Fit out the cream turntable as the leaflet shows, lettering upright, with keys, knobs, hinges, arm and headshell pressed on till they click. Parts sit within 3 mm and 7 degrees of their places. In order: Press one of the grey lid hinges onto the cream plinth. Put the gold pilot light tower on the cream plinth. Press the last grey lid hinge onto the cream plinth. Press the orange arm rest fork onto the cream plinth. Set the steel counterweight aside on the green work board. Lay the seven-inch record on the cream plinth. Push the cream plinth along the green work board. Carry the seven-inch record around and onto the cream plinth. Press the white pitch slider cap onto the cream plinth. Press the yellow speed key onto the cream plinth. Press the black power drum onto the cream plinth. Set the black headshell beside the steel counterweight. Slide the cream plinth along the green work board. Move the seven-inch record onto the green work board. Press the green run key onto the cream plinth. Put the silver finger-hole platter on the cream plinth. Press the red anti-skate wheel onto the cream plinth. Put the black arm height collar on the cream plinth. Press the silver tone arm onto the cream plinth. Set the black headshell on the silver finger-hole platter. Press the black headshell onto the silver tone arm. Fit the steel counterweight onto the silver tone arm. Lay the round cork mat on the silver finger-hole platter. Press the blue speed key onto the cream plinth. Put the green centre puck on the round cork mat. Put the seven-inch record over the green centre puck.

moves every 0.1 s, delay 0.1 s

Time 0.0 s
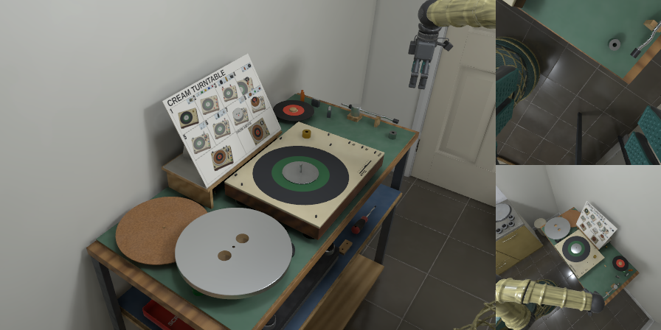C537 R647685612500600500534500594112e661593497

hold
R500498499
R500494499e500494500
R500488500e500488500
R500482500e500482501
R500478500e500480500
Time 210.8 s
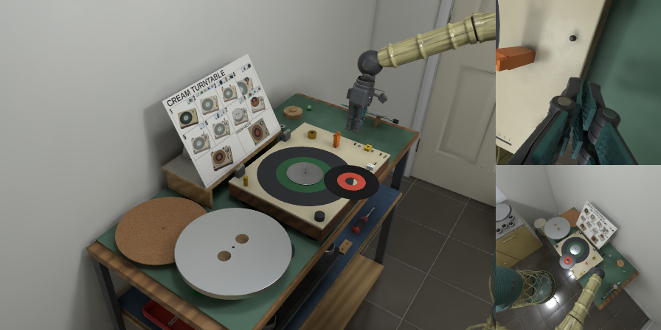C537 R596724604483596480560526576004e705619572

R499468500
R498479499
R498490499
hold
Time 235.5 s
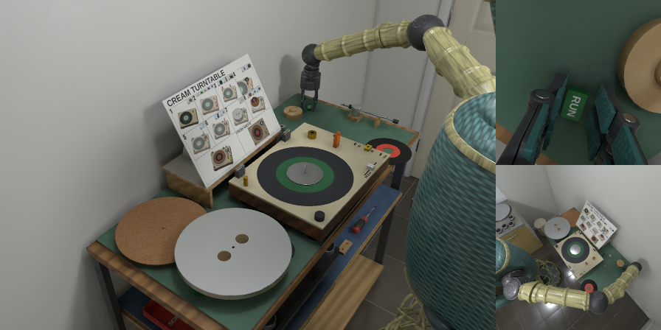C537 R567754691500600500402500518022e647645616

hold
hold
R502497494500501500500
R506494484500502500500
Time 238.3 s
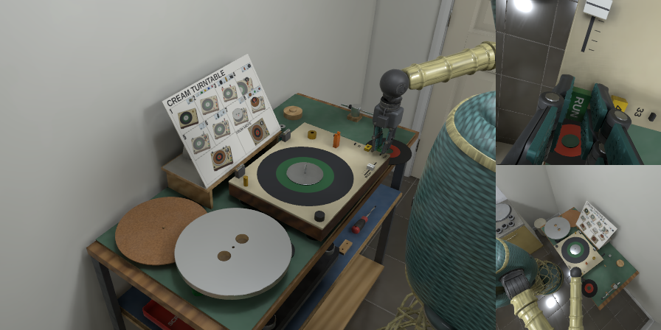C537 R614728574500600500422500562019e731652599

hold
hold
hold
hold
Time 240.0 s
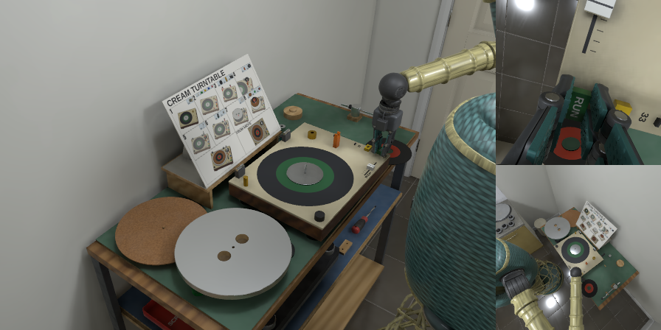C537 R614730574501600501422500563019e730651599

R500510500e499504501
R500512500
R500510500
hold
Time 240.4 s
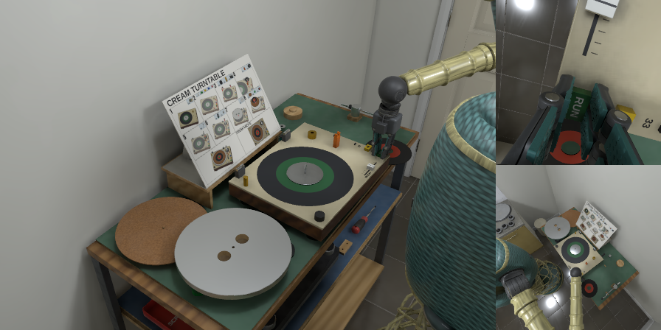C537 R615732574501600501422500562020e729651600

hold
R500504500
R500501500500500500510
R500500500501500500509
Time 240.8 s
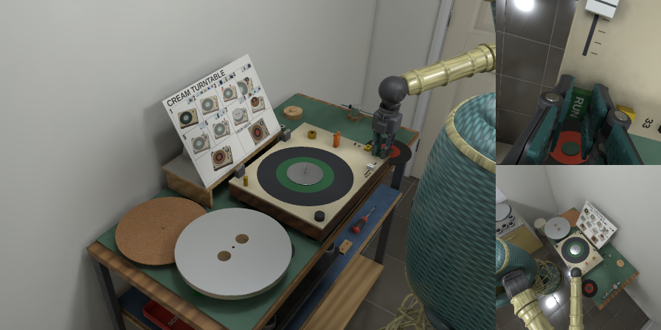C537 R615732574500600500422500563019e729652599

hold
hold
R499497498
R496487496500502499500
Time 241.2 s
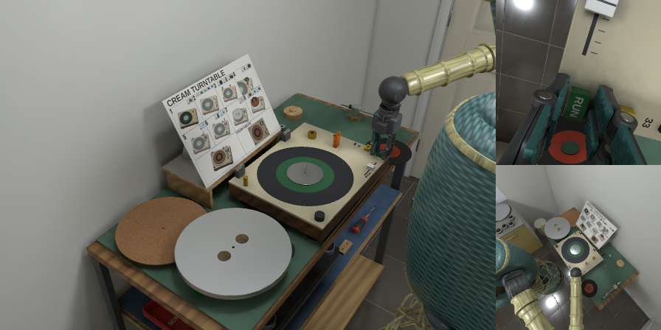C537 R614732575500600501422500563029e729652599

R491478493499503499536
R483483486499505499500e472462510
R478493481499508498500e455450513
R475498479499509497500e448450514
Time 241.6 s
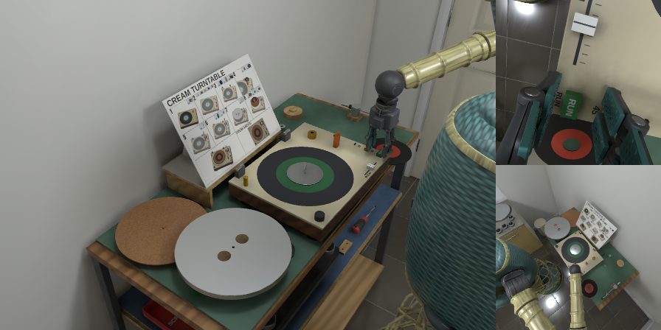C537 R610726570502600501426501567057e723641602

R473498478498509498500
R471499475498511498500
R468499472498512497500
R462498469498513497500e428467503
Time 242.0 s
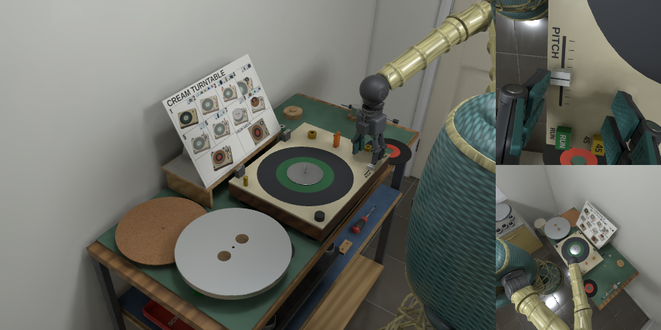C537 R598726561506600498437506578065e698621607

R458498465498515497500e424473499
R456498463498516496500e421477495
R455497461498517495500e421480490
R453497461498517495500e424484486
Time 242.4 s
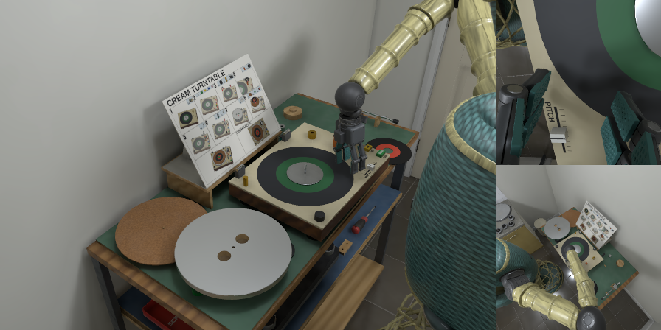C537 R579725546512599494456511589065e663607607

R453498461499517496500e428488483
R453498460499517496500e432492481
R453497461499517495500e436495478
R453497461499517495500e439498476
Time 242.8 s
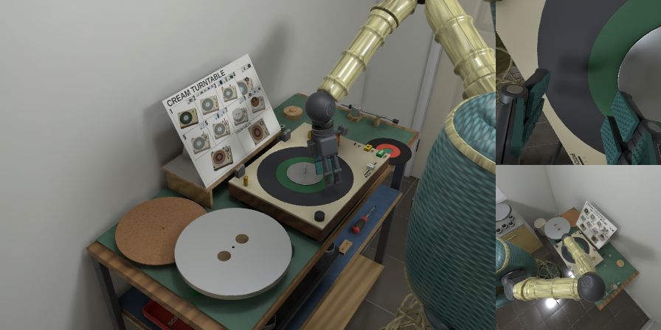C537 R559724529518598489481514597065e631601599

R453498461500517495500e442499474
R453498461500517494500e444501471
R453498461500516494500e447503469
R452497461500516494500e450505469
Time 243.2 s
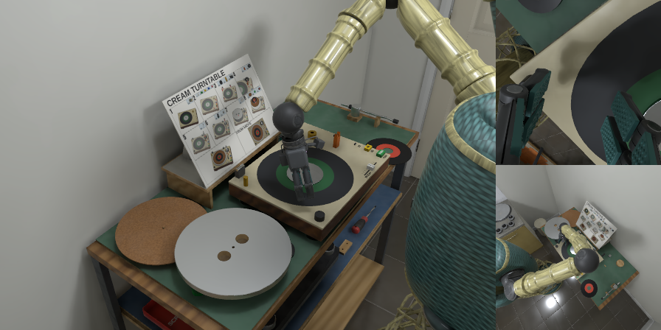C537 R537723510524596484510514599065e599601584

R452497461501517494500e453506468
R453498461501517494500e455508467
R453498461501516494500e457509465
R453497462502516493500e459510463
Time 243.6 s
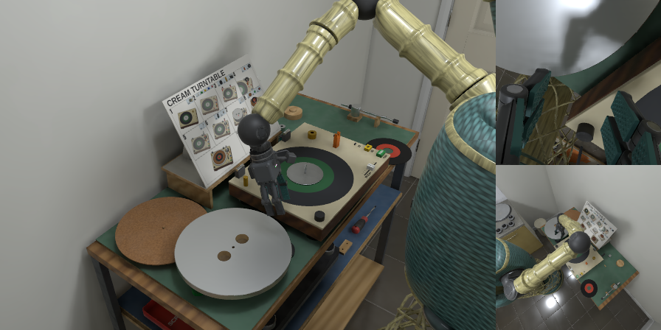C537 R519722495529593480532511594065e583603573

R453497462502516493500e460512461
R454498462502516493500e463513461
R455500463502515494500e465515461
R464505471502512495500e472517469
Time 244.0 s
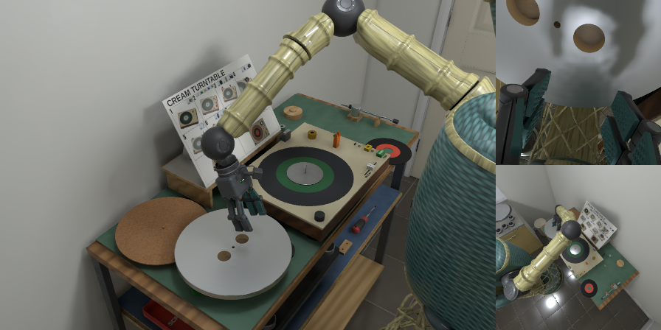C537 R499721479535590475553503585065e565608556

R480515484501507497500
R493518496
R499510501
R500502501
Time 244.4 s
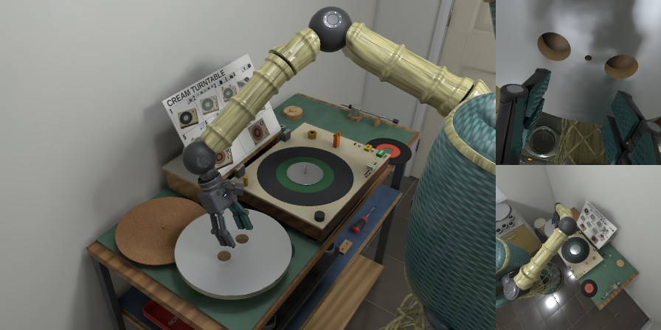C537 R491727473537589473560499580065e556615547

hold
hold
hold
hold
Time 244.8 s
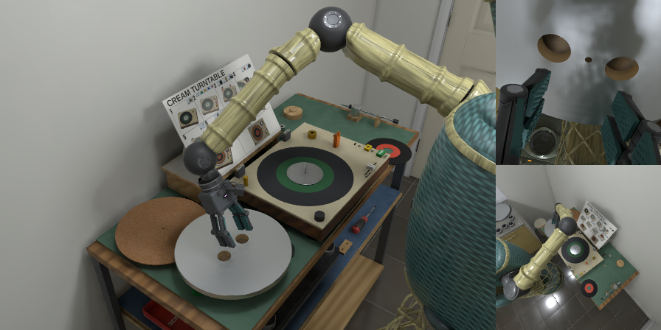C537 R491727473536589473561500580065e556615547

R500500502
hold
hold
hold
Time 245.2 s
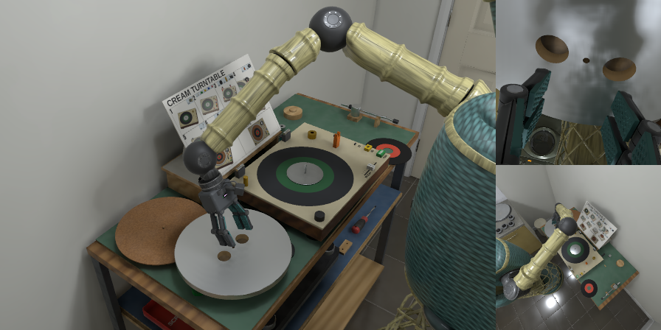C537 R491727473536589473561500580065e556615548

R501512499500500501500
R502523499
R502526499e494515500
R500522500e494515500
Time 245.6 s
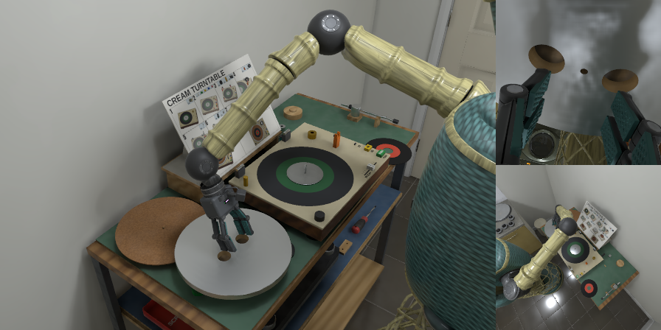C537 R491733473535590473560500580065e555617547

R500513500e496509499
Re499502499
hold
hold
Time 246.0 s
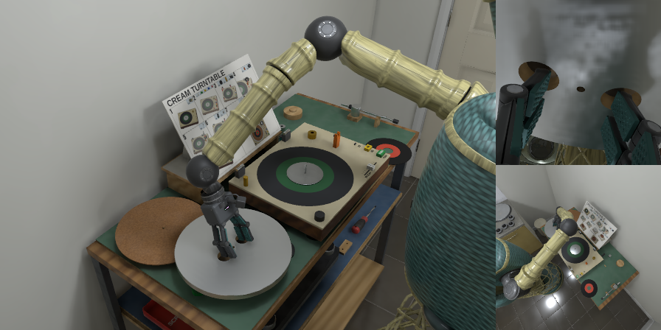C537 R491738473535590473560500580065e554621547

R500500500
hold
R500500499
hold
R500500499
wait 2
R500500500501500500460
R500500500501500500460
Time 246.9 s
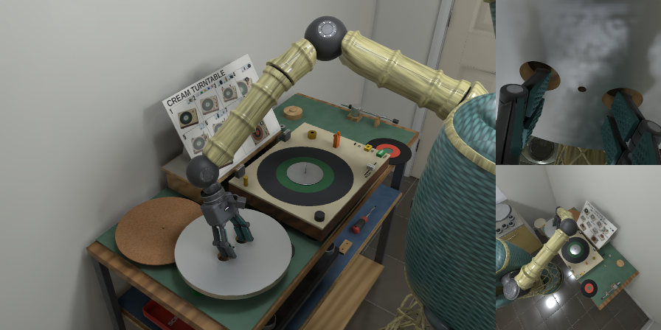C537 R491738473535590473561500580065e554621547

R500500499500500500460
R500500500500500500460
R501501500500499500490
R500503501500499500490
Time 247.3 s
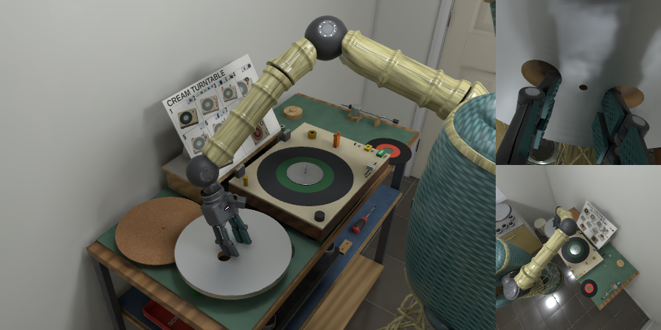C537 R491737473535590473561500579044e554621547

R499502501500500500490
R499496501501500500490
R499486501
R499472502501500501490e508483503
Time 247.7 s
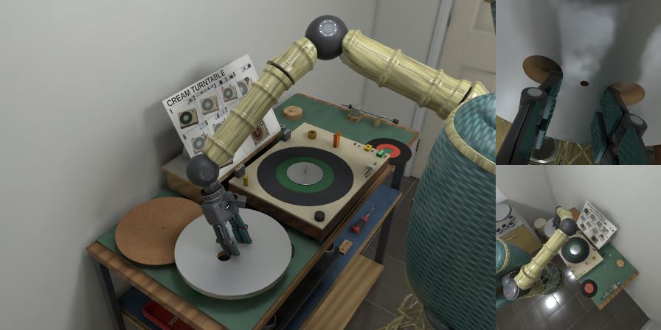C537 R492736472536590473560500580040e554620547

R500458504500500501467e513476506
R506465506e513479507
R505483505e508488505
Re501498501
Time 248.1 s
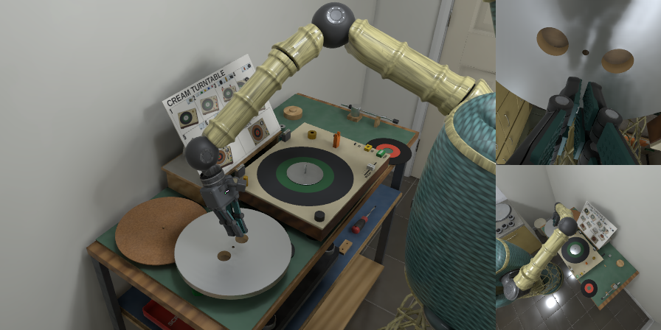C537 R492723474535590473561500579000e559612549

hold
R500501499500500500540
R500504499500500500540
R499509498500500500540
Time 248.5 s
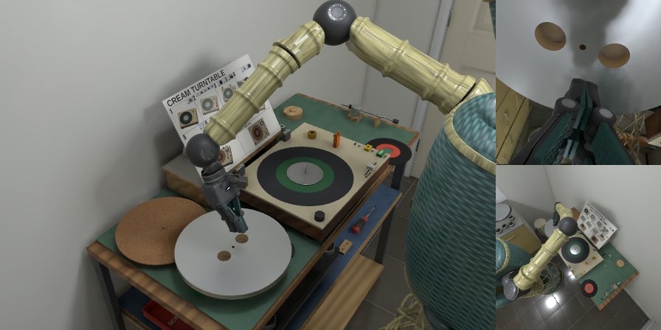C537 R493722474535590473561500580000e559611549

R497511498500500500540
R497511498500500500530
R498511497
R499510498
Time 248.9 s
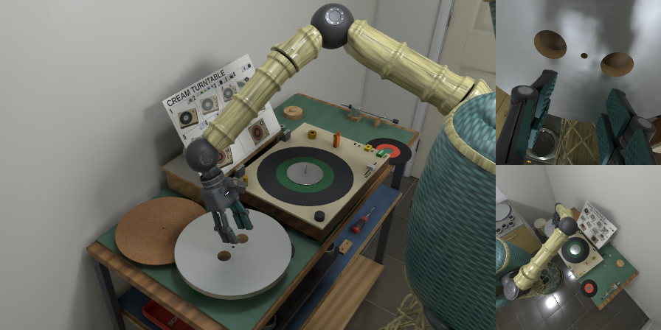C537 R492726474535590473561500580061e557614548

hold
R500501500
hold
hold
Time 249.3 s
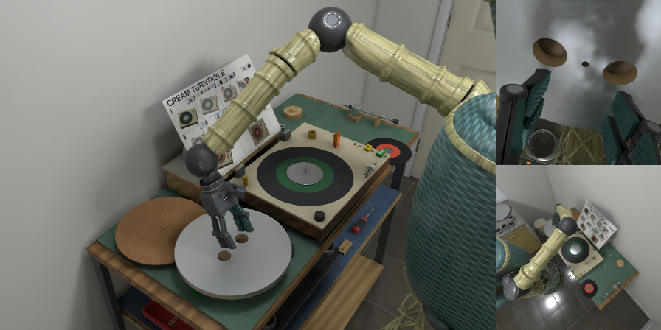C537 R491729473535590473561500580065e556615547

hold
R499510499501499500500
R499519499e493513497
R499521498500499500500e493516499
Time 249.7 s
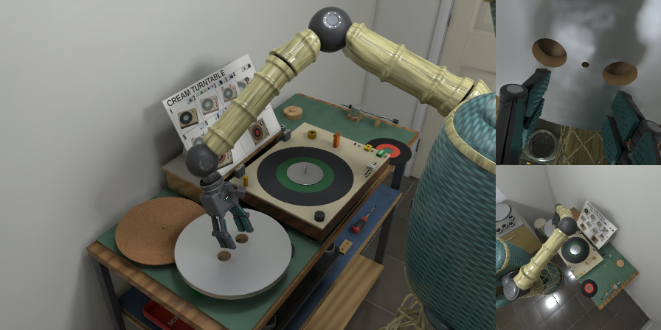C537 R491730473535590474560500580065e556616547

R499517499e495511499
R500512500e497507499
R500508500e498504499
Re499503500
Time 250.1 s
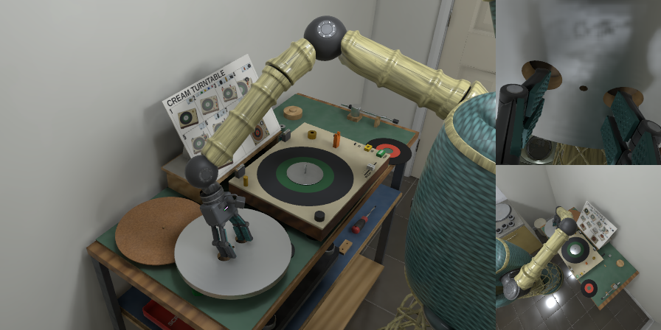C537 R491738473535590474559500580065e553621546

R500501500
hold
hold
hold
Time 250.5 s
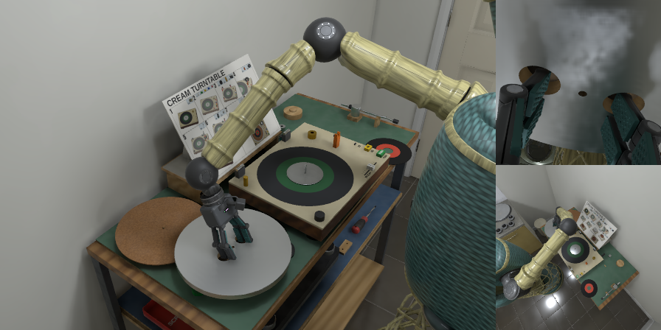C537 R491739473535590474559500580065e553622546

hold
R500501500
R500502500
R500502500
R500502500
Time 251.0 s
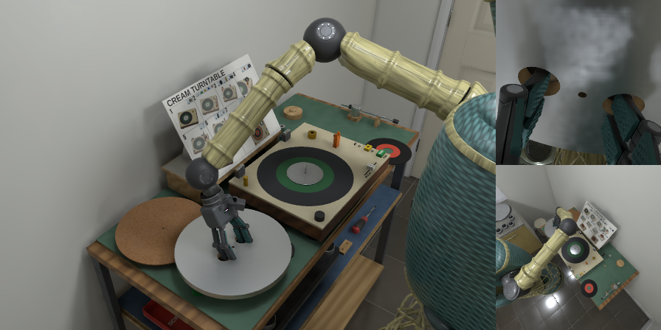C537 R491739473535590474559500580065e553622546

R500500500
hold
hold
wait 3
R501500500500500500460
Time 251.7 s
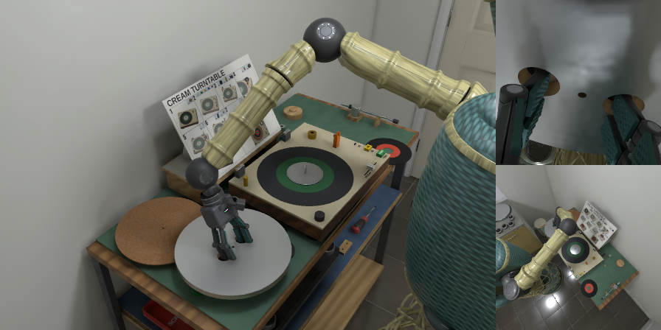C537 R491739473535590474559500580065e553622546

R501499500501500500460
R500499500501500500460
R500501500500500500460
R500501499500499500490
